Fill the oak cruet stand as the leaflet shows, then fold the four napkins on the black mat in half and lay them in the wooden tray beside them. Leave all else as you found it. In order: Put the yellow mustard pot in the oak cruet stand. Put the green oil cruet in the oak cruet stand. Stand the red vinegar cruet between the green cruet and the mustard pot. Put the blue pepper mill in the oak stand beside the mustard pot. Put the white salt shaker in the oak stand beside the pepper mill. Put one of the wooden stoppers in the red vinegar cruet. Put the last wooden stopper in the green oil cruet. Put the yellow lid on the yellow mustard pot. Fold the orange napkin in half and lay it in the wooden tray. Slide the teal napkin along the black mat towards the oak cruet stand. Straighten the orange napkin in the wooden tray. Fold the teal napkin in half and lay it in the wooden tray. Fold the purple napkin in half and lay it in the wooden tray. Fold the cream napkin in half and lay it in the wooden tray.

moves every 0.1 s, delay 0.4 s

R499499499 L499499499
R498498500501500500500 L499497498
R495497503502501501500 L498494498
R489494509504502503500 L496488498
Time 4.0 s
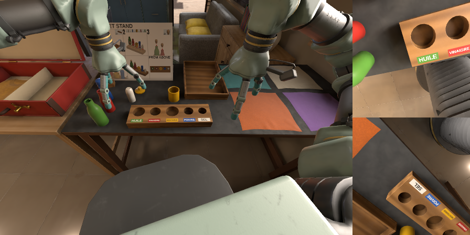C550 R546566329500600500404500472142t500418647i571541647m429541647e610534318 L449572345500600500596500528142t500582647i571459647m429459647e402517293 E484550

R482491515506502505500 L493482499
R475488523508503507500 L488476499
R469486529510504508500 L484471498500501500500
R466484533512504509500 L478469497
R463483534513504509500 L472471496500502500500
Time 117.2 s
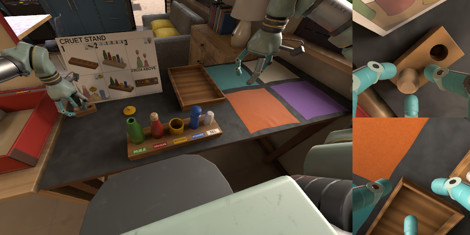C550 R572565356500600500404500472054t500465647i530518647m469517647e619531310 L388605352500600500596500528039t500524646i525486647m474484647e385537281 E484550

Lt500494500m500501500
L500500499t500494500
Lt500494500
Lt500494500
Lt500494500
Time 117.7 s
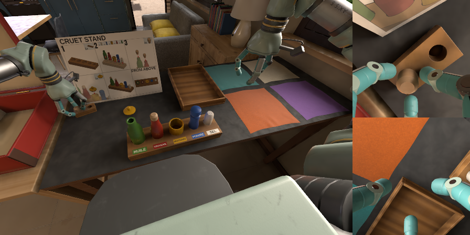C550 R572565356500600500404500472054t500465647i530518647m469517647e619531310 L388605352500600500596500528036t500518647i525485647m474484647e385537281 E484550

Lt500496498i496503499m505503499
Lt500490494i486508495m514508495
Lt500485490i478513489m522513489
Lt500484490i478512488m522512488
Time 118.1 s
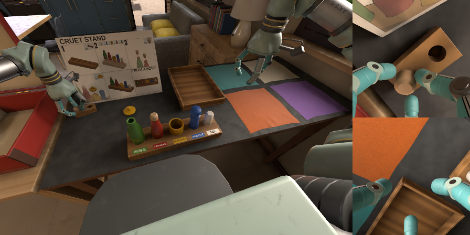C550 R572565356500600500404500472054t500465647i530518647m469517647e619531310 L388605352500600500596500528032t500512647i525485647m473485647e386537281 E484550

Lt500490495i485508492m515507493
Lt500493497i490506495m510505496
Lt500492496i489507494m510506495
Lt500506506i505497506m495497506
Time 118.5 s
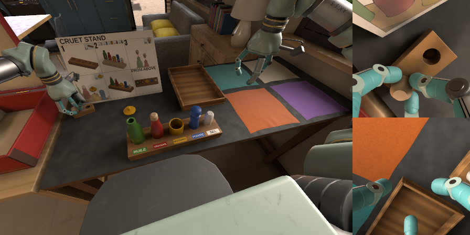C550 R572565356500600500404500472054t500465647i530518647m469517647e619531310 L388606352500600500596500528003t500500641i512494642m487494641e386538281 E484550

Li504497505m496497505
Li503498504m497498504
Lt500502502i498500502m502500502
Li497501501m503502501
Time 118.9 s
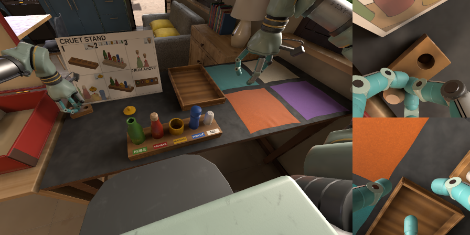C550 R572565356500600500404500472054t500465647i530518647m469517647e619531310 L388606352500600500596500528001t500499641i510494642m490494641e386537281 E484550

L500498499i496502500m504502500
L500497499i495503500m505503500
L500494499i495503500m505503500
L500490498i495502500m505503500
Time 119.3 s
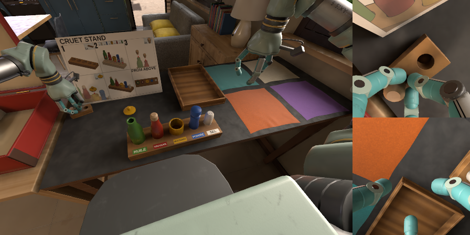C550 R572565356500600500404500472054t500465647i530518647m469517647e619531310 L388605352500600500596500528007t500504647i513493647m487492647e386537281 E484550

L500485498i494503499m506503499
L500482498t500494497i492504496m508504496
L501478498t500487492i483509489m516509489
L504476497t500480487i476514481m524514481
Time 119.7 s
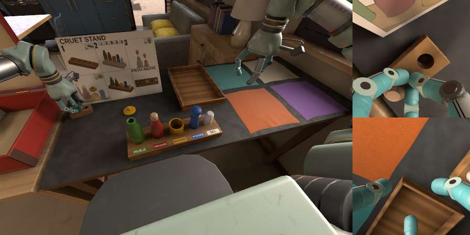C550 R572565356500600500404500472054t500465647i530518647m469517647e619531310 L388605352500600500596500528002t500505647i510495648m490495648e386537281 E484550

L509472494t500480487i476514481m524514481
L516467491t500482489i478513484m521513484
L523462487t500490494i487508491m513508491
L529458485t500497498i495503497m504503497
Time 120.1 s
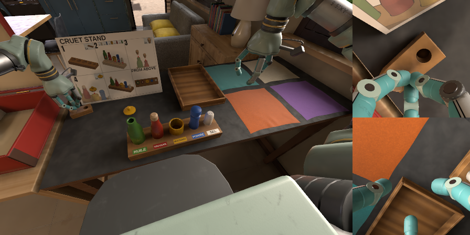C550 R572565356500600500404500472054t500465647i530518647m469517647e619531310 L388599352500600500596500528000t500504647i507496647m494496647e386533281 E484550

L533457483t500498498i497502498m502502498
L537458481t500498498m503502498
L540461479
L544467476
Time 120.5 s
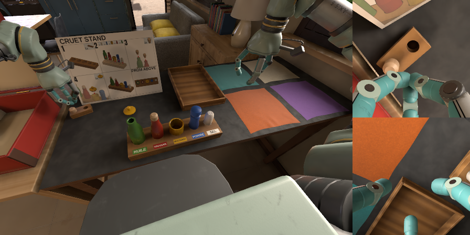C550 R572565356500600500404500472054t500465647i530518647m469517647e619531310 L394589349500600500596500528000t500504646i506495647m494495647e386526278 E484550

L548473474i496502498
L552479472
L555482470
L556485469
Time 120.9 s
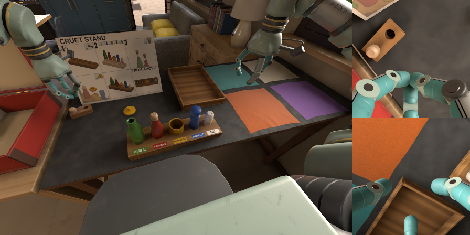C550 R572565356500600500404500472054t500465647i530518647m469517647e619531310 L406576343500600500596500528000t500506646i507495647m493495647e386517275 E484550

L556485469
L556486469
L556486469
L555486470
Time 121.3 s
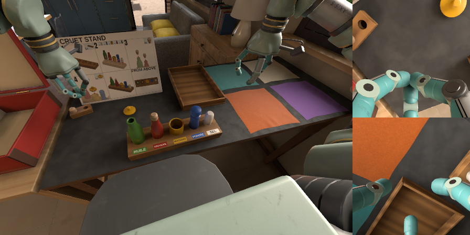C550 R572565356500600500404500472054t500465647i530518647m469517647e619531310 L423569335500600500596500528000t500506646i507495647m493495647e387513274 E484550

L552488471i497501498
L548491474
L544495476
L540498479
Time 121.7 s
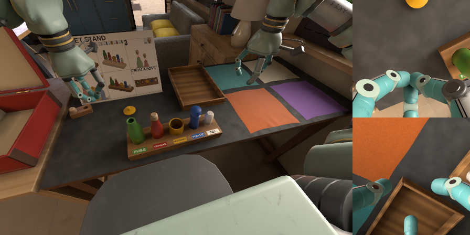C550 R572565356500600500404500472054t500465647i530518647m469517647e619531310 L441565326500600500596500528000t500506646i507495647m493495647e392509276 E484550

L536502482
L530505485
L522508488i496502498
L514511492
